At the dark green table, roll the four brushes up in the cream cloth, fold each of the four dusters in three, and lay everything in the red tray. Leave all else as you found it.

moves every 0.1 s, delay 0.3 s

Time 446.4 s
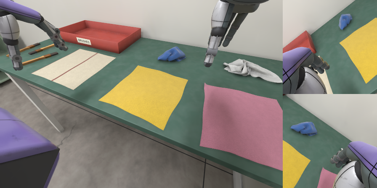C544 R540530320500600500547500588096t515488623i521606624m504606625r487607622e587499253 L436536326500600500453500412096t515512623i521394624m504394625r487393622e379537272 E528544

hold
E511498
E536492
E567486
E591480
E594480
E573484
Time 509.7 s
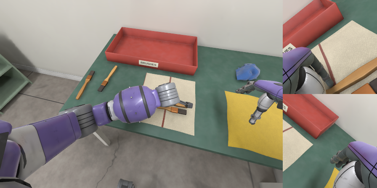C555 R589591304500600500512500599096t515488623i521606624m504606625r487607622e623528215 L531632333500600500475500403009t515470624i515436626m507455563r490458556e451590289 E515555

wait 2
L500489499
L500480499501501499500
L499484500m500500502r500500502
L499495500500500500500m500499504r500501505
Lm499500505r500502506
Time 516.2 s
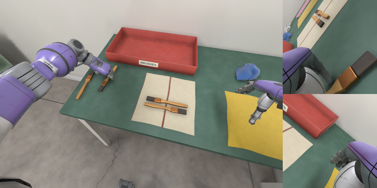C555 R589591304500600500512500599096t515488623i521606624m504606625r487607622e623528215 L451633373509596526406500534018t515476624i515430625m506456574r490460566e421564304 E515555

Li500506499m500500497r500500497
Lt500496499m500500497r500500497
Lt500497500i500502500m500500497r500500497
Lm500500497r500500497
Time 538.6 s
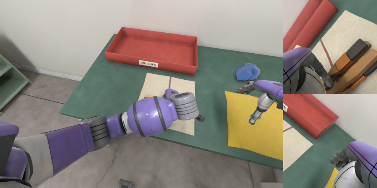C555 R589591304500600500512500599096t515488623i521606624m504606625r487607622e623528215 L529629325473596506476499403011t515472624i516437626m507455562r490456555e463594281 E515555

Lm499501507r500501505
Lr500501505
Lm500500503r500501505
Lm500500502
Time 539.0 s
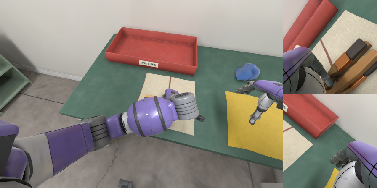C555 R589591304500600500512500599096t515488623i521606624m504606625r487607622e623528215 L529629325473596506476499403010t515471625i515435626m507457568r490459561e463594281 E515555

Lm500500502
Lm500500502r500500501
Lm500500502
L500496500m500500502
L500488500
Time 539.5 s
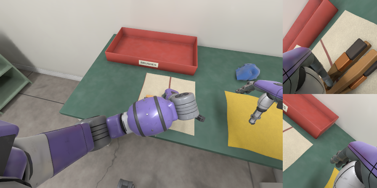C555 R589591304500600500512500599096t515488623i521606624m504606625r487607622e623528215 L529629325473596506476499403010t515471625i515435626m506457572r490460566e463594281 E515555

L498480500500500498500m500499501
L494477500499501495500
L486478499498501492500
L476481499497500490500
L468485498497500489500
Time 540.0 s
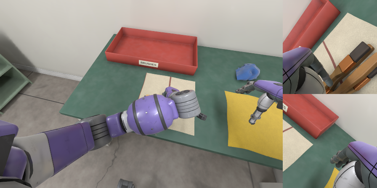C555 R589591304500600500512500599096t515488623i521606624m504606625r487607622e623528215 L528624325475597506476500403010t515471625i515435626m506457574r490460566e461594282 E515555

L464490498498500490500
L464493498498500492500e457501492
L467496498498500493500
L472498499498500495500
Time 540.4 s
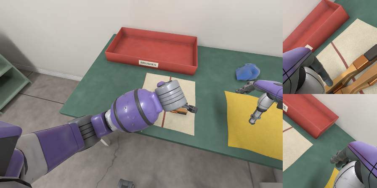C555 R589591304500600500512500599096t515488623i521606624m504606625r487607622e623528215 L520617324488599503475500403010t515471625i515435626m506456574r490460566e451595280 E515555

L480499499499501497500
L487499499500501498500
hold
L499500500
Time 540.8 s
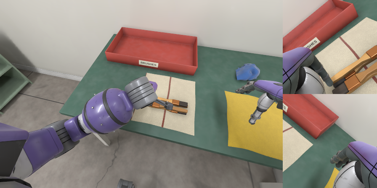C555 R589591304500600500512500599096t515488623i521606624m504606625r487607622e623528215 L506615323499600500475500403010t515471625i515435626m506456574r490460566e433595276 E515555

hold
hold
Lt500501500i500498500
Lt500508502i500489502m499500508r500501504
Lt500522502i502475502m498493529r499501521
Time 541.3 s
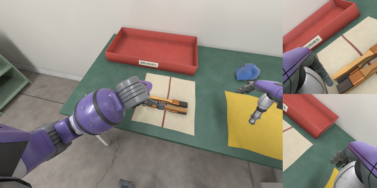C555 R589591304500600500512500599096t515488623i521606624m504606625r487607622e623528215 L504614323500600501474501403010t515471625i515435626m506456574r490460566e431595275 E515555

Lt500533499i502470499m497466546r498477548
Lt501531496i505473496m497446538r497442549
Li505483497m500452519r499441529
Lt500509498m501471503r500460506
Lm501486500r500483498
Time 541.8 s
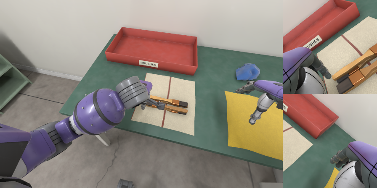C555 R589591304500600500512500599096t515488623i521606624m504606625r487607622e623528215 L504614323500600501474500403062t515498626i517407627m503436616r489450606e431595275 E515555

Lt500501500r500492499
hold
E499500
E485500
